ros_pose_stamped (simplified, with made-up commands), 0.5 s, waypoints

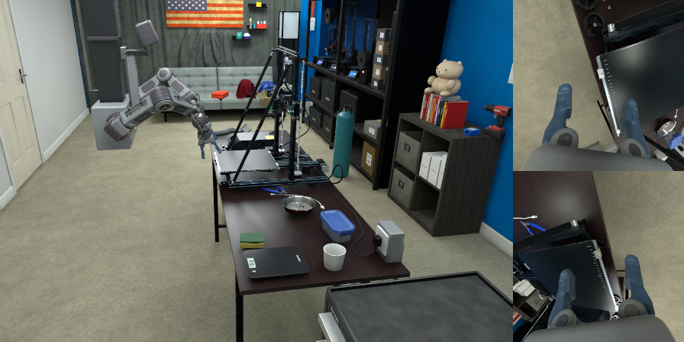R 461 -147 197, 29 1 -96, -96 2 -29, 72. L 463 114 192, 28 -3 -96, 82 -50 26, 72. Base. Camera 353 -1995 858, 17 91 -38, 98 -18 1
right_pose: {position: {x: 0.4610, y: -0.1467, z: 0.1974}, orientation: {x: -0.691, y: 0.708, z: -0.100, w: 0.109}}
right_gripper: {position: 0.0720}
left_pose: {position: {x: 0.4632, y: 0.1138, z: 0.1919}, orientation: {x: 0.859, y: 0.491, z: 0.115, w: 0.085}}
left_gripper: {position: 0.0720}
base: {forward: 0.0000, left: 0.0000, turn_left: 0.000}

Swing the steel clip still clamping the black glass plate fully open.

right_pose: {position: {x: 0.4867, y: -0.1251, z: 0.1767}, orientation: {x: -0.690, y: 0.705, z: -0.113, w: 0.118}}
left_pose: {position: {x: 0.4862, y: 0.1304, z: 0.1761}, orientation: {x: 0.831, y: 0.529, z: 0.147, w: 0.094}}
base: {forward: 0.0004, left: -0.0006, turn_left: 0.000}
